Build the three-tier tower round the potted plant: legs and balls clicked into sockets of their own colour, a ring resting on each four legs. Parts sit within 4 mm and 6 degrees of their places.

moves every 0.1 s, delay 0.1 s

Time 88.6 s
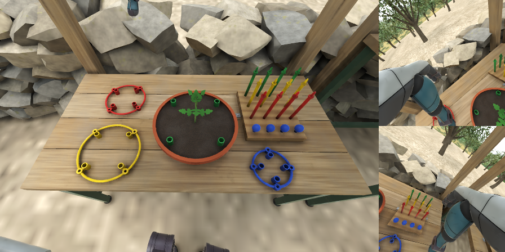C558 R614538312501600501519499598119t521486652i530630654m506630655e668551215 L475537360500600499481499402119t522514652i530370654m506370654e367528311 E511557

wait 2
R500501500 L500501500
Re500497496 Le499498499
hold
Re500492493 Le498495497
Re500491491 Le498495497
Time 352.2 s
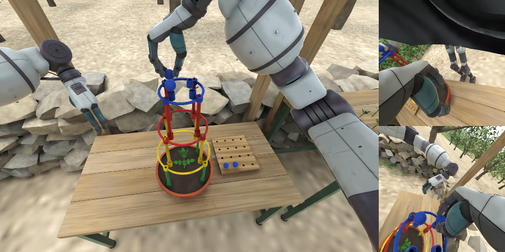C546 R486559365499600501403499525019t521537653i534575655m508577654e593575327 L409611355501600498423502563056t522481653i533404654m509404654e343554279 E503546

R500517501t503531489i497485494m500485494
Rt504532488i497484494m500484494
hold
hold
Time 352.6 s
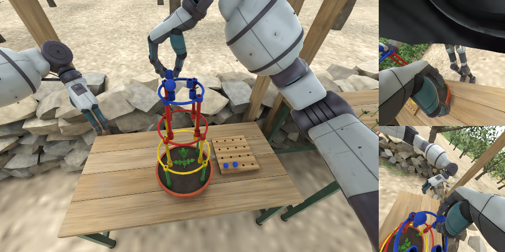C546 R486560365499600501403498525018t521538653i534574654m508578654e593576327 L409611355501600497423502563056t522481653i533404654m509404654e343554280 E503546

R500512501
R500507501
R500502501
R500499501t503524492i498488496m500488495
R500498500t501508498i499496499m500496499
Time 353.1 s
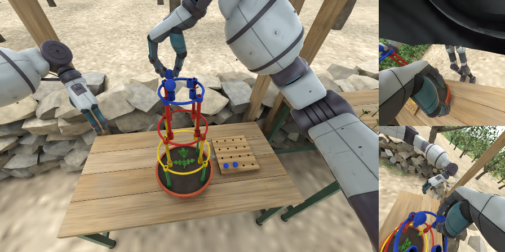C546 R486559365499600500403499525018t521537653i534574654m508578654e592575326 L409611355501600497423502563056t522481653i533404654m509404654e343554279 E503546

Rt499500500i500501500m500501500
Rt499500500
Rt500500499i500501500m500501500
Rt500500499i500501500m500501500
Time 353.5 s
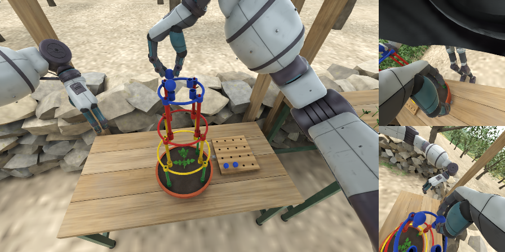C546 R486558364499600500403499525022t521536653i535576654m508579655e592574327 L409610355501600498423502563056t522481653i533404654m509404654e343554279 E503546

Rt500497500i500503500m500503500
Rt500494500i500508500m500506499
Rt500496501i499507500
Ri499505500m501502500
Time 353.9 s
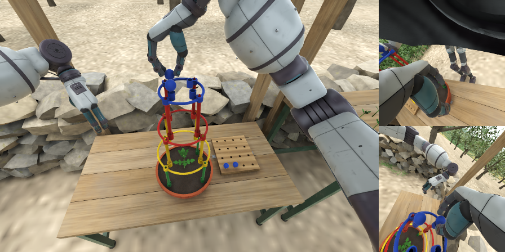C546 R486558364499600500403499525032t521531653i534582654m508585654e592574327 L409610355501600498423502563056t522481653i533404654m509404654e343554279 E503546

R500500500
R500495501i500501500
R501488501
R504476502
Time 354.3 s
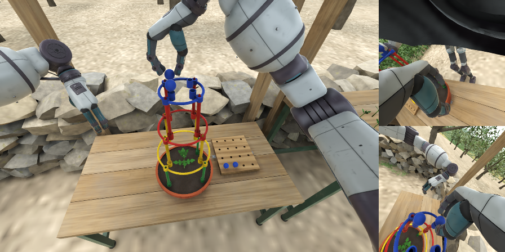C546 R486556365499600500403499525033t521531653i534584654m509584654e592573327 L409610355501600497423502563056t522481653i533404654m509404654e343554279 E503546

R511469503
R522471505
R534482508
R545498511
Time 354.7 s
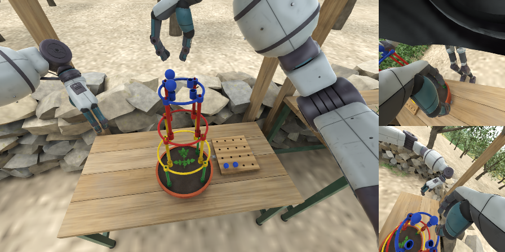C546 R494545367499600500403499525033t521531653i534584654m509584654e596567328 L409611355501600497423502563056t522481653i533404654m509404654e343554279 E503546

R551509513
R552520513
R550525512
R546531510
